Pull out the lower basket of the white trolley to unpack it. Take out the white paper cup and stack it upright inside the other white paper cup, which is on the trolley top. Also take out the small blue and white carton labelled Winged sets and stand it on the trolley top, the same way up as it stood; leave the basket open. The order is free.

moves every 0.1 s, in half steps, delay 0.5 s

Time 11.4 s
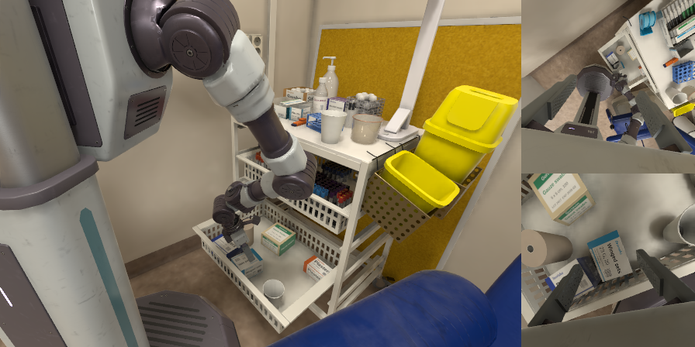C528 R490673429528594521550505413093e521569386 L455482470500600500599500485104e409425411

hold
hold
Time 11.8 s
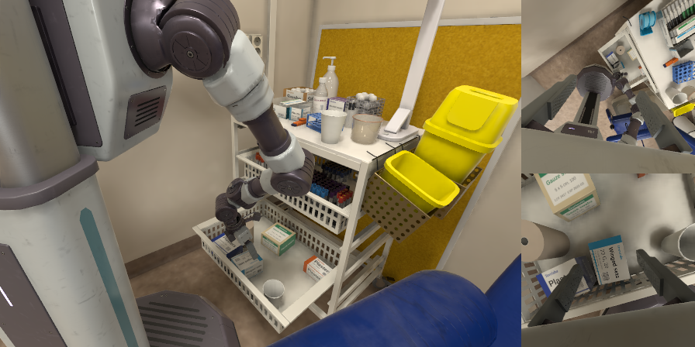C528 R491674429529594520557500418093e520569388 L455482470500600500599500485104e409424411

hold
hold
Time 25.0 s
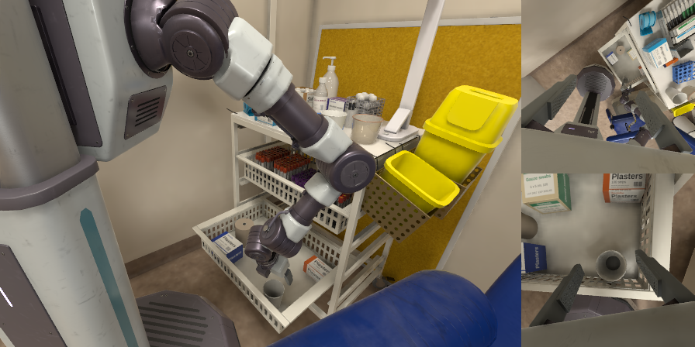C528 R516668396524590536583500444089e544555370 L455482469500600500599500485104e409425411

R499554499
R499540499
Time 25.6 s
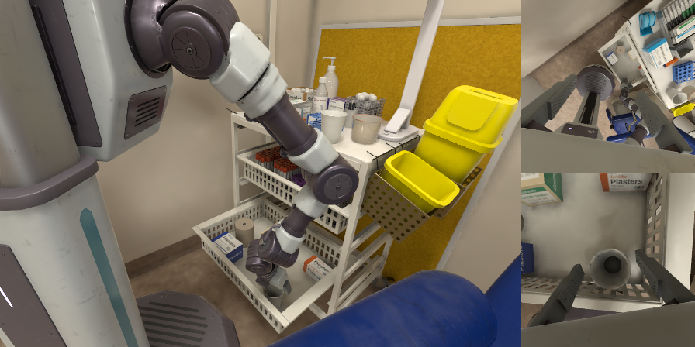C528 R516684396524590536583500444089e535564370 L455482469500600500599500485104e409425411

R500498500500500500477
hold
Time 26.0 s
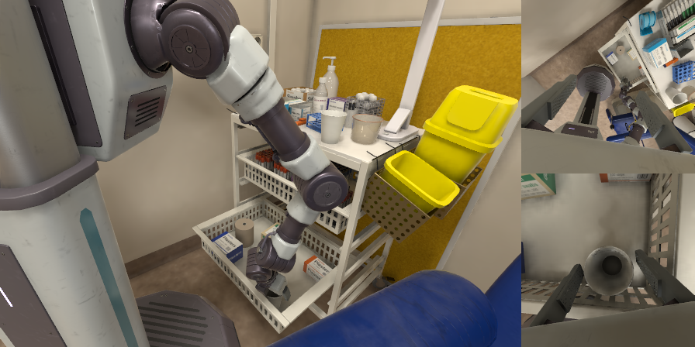C528 R516687396524590536583500444089e532566370 L455482469500600500599500485104e409425411

hold
hold
hold
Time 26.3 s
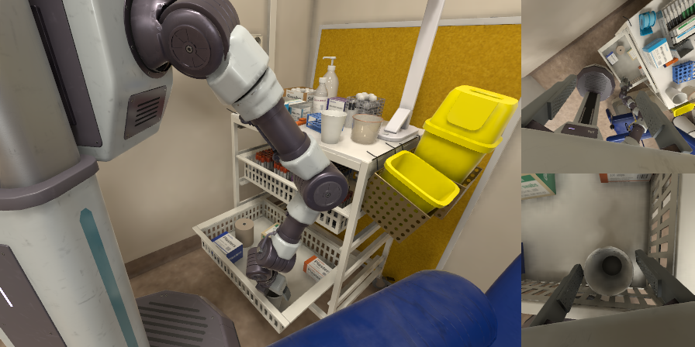C528 R516687396524590536583500444083e532566370 L455482469500600500599500485104e409425411

hold
R499480499
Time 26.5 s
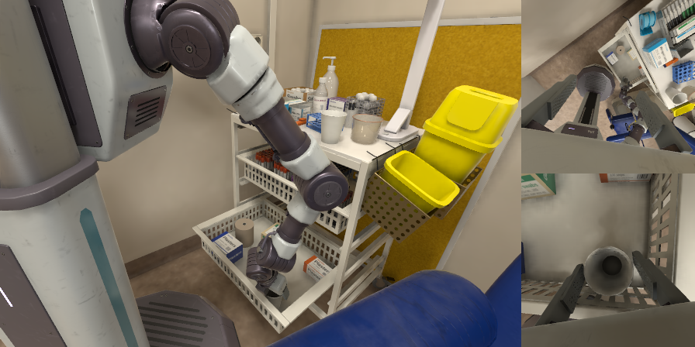C528 R516687396524590536583500444071e532566370 L455482469500600500599500485104e409425411

R499460499
R501430499501498499500e545458508
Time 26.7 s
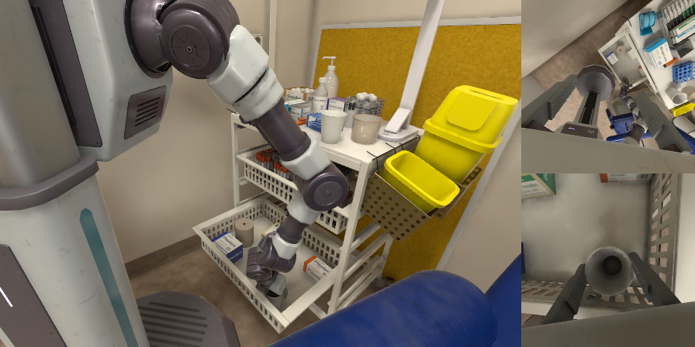C528 R516687396524590536583500444067e532566370 L455482469500600500599500485104e409425411

R506408497501496499500
R516392496500488500500
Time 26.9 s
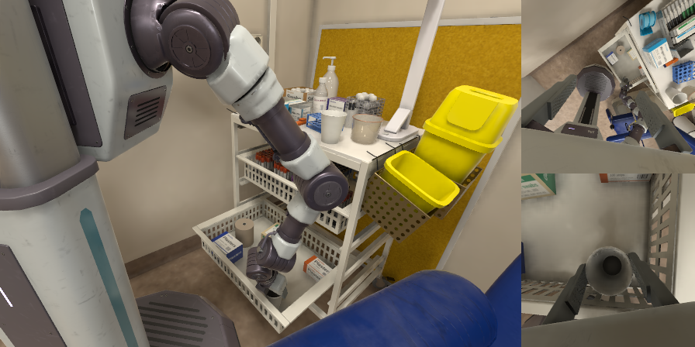C528 R516687396524590536583500444067e532566370 L455482469500600500599500485104e409425411

R527392490500478500500
R540390489500472500500e571408460
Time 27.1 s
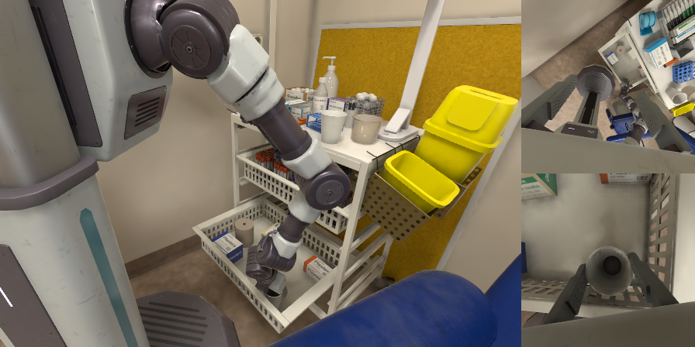C528 R516682396524590536583500444067e535564370 L455482469500600500599500485104e409425411

R545392486501468499500e569398445
R547392487503464500500e562390435
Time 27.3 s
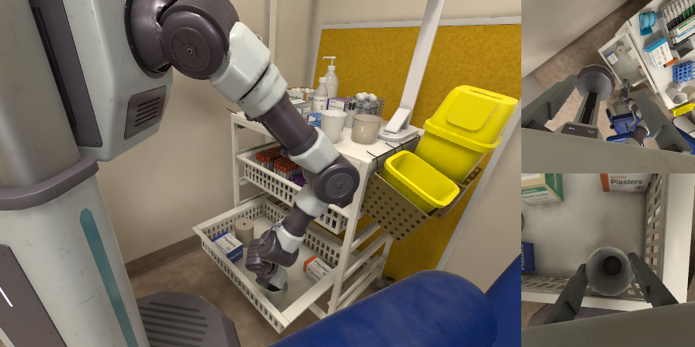C528 R517671396524590537584500445067e541558371 L455482470500600500599500485104e409425411

R545394486501464501500e555380436
R545392486500464500500
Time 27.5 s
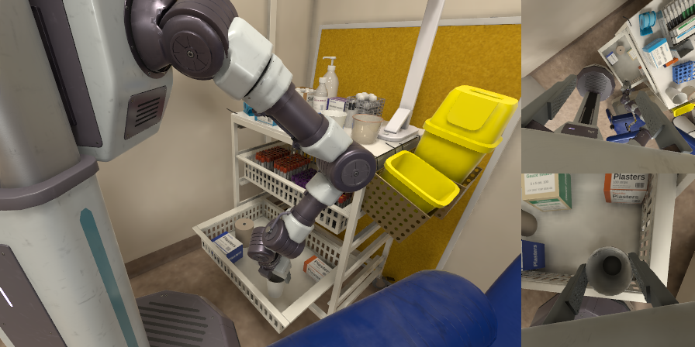C528 R519663395521590537587500451067e548550369 L455482470500600500599500485104e409425411

R545392486500464500500
R544394484501464501500
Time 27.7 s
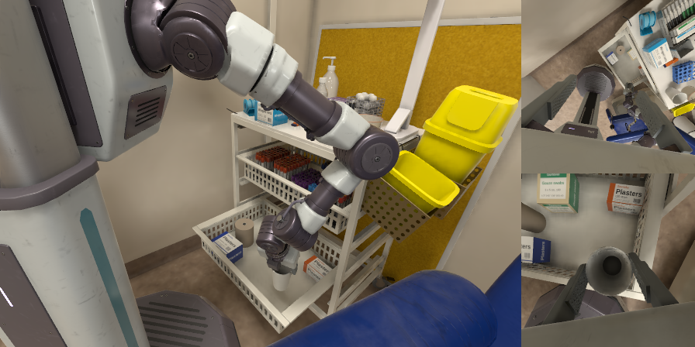C528 R524652394518590539592500460067e555540364 L455482469500600500599500485104e409424411

R544394484501466501500
R540390486501468499500
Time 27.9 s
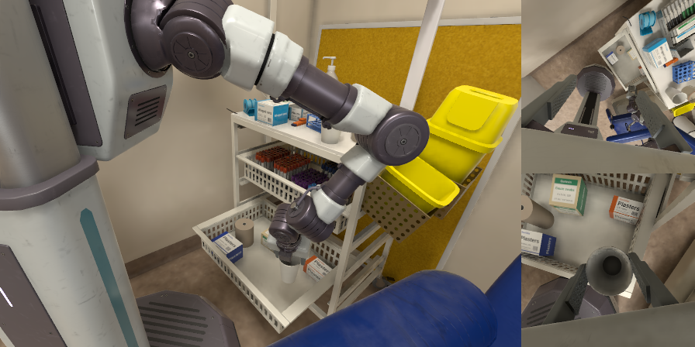C528 R528642392512590541596500472067e561528357 L455482469500600500599500485104e409424412

R534386491500470500500
R524386501500474500500
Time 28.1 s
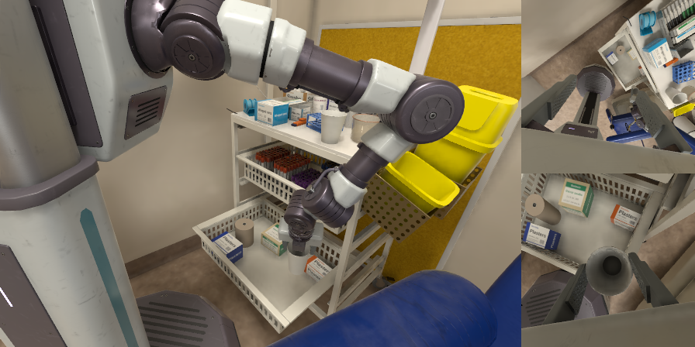C528 R534628391506590543599500487067e564514351 L455482470500600500599500485104e409425412

R516384510500478500500
R506386517500484500500
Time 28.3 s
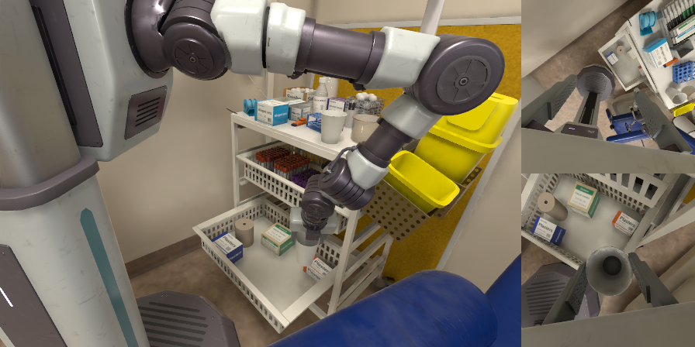C528 R539617389500590543600500499067e565501342 L455482469500600500599500485104e409424412

R500386523500488500500e463428463
R494386525500490500500e463434469
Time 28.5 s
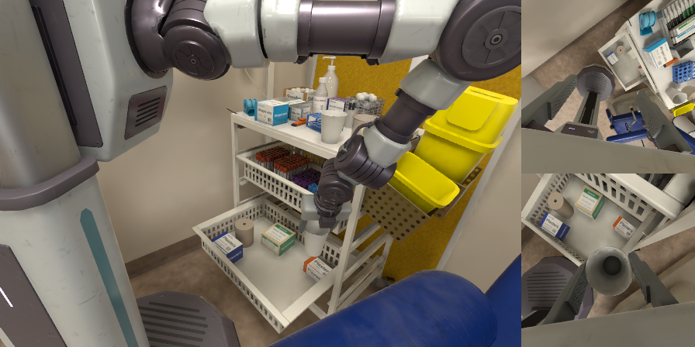C528 R541609388497590543600500507067e563488334 L455482469500600500599500485104e409424412

R493384527500490500500
R493388527500490500500
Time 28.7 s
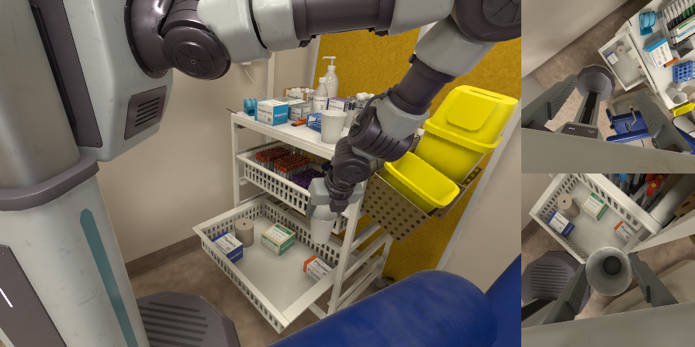C528 R543597389494590543599500515067e559478328 L455482469500600500599500485104e409425412

R493386530501490501500e462448487
R493386530501490501500e462452485
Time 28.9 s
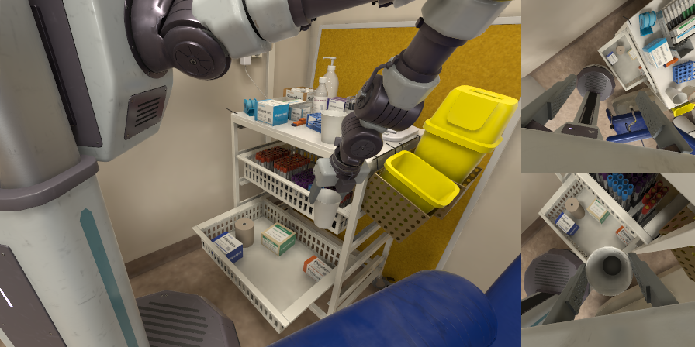C528 R543582392492590543598499521067e555470324 L455482470500600500599500485104e409425412

R493384530501490501500
R492386528500490500500
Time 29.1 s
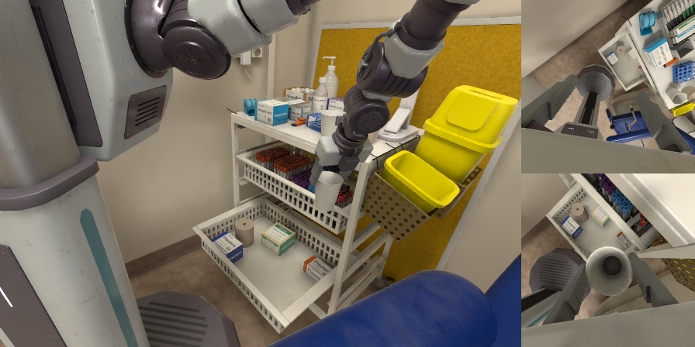C528 R543573394491590542597499523067e551463321 L455482469500600500599500485104e409424412

R492386531500490500500e470462499
R494388537501492501500e486482500
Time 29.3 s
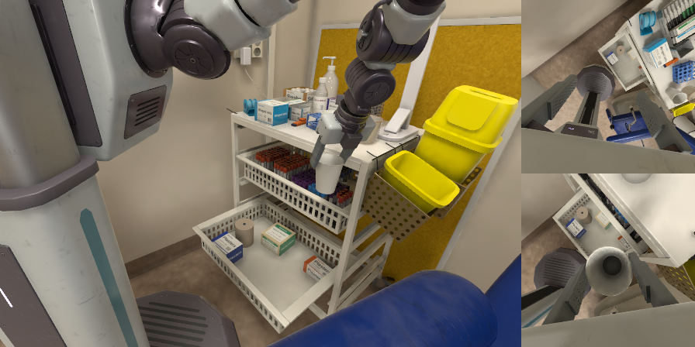C528 R542562397489590542596499527067e547456319 L455482470500600500599500485104e409424412

R502392547501494501500e509504508
R516416566501502501500e531508539
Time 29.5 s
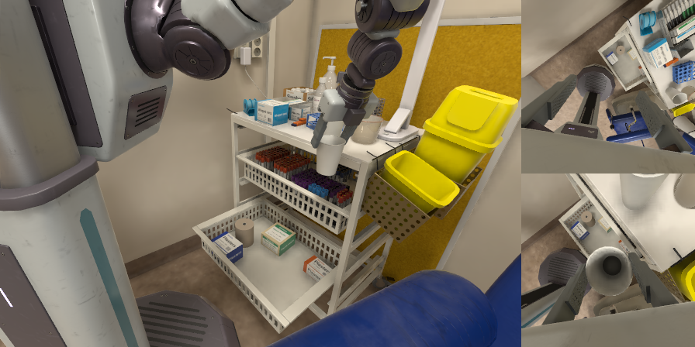C528 R542547401487590541595500531067e542451318 L455482469500600500599500485104e409425412

R529442588501512501500e538500572
R540474602501520501500e539492592
